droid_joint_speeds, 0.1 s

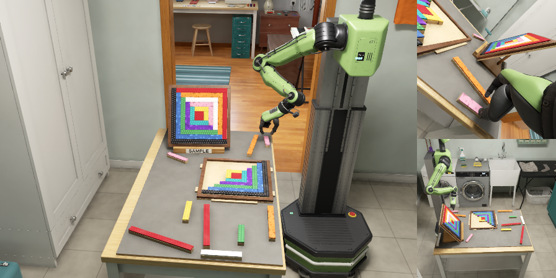R joints -48 46 135 -108 116, 133 -399 70, -19 -5 -98, 0 -100 5, 16, tips 15 25 124, 15 69 125, 6 43 74, -10 40 66. Torso joints 817. Base. Camera 1852 -629 946, -88 -3 -47, -3 100 0

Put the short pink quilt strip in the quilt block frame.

[0.01, -0.06, -0.05, 0.05, -0.03, 0.83, 0.000, 0.000, 0.000, 0.000, 0.000, 0.000, 0.000, 0.000, 0.000, 0.000, 0.000, 0.000, 0.023, 0.000, 0.000, 0.00]
